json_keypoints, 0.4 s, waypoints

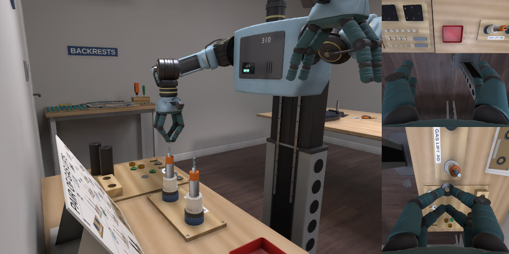R 396 -119 206, 1 0 -100, 100 1 1, 8, tips 18 -9 131, 19 16 131, -19 6 130, -19 -5 130. L 321 371 412, 0 0 -100, 0 -100 0, 112, tips 19 66 131, 19 -66 131, -19 -66 131, -19 66 131. Base. Camera 758 632 416, -50 -84 -21, -86 51 0
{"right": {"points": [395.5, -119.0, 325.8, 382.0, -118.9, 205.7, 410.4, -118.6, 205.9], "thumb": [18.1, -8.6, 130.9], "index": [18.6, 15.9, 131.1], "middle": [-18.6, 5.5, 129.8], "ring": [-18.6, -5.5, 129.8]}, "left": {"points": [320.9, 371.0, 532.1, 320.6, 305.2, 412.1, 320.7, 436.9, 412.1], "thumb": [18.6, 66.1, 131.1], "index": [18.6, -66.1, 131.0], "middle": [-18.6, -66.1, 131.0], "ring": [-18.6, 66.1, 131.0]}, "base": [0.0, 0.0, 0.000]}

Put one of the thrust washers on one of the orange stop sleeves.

{"right": {"points": [414.1, 26.3, 336.4, 404.1, 26.1, 216.4, 424.1, 26.2, 216.4], "thumb": [18.4, 2.8, 125.5], "index": [18.6, -1.3, 123.9], "middle": [-18.6, -7.4, 122.8], "ring": [-18.6, 7.5, 122.7]}, "left": {"points": [321.1, 371.9, 531.8, 320.8, 305.9, 411.9, 320.9, 437.6, 411.8]}, "base": [-0.1, -0.2, 0.000]}
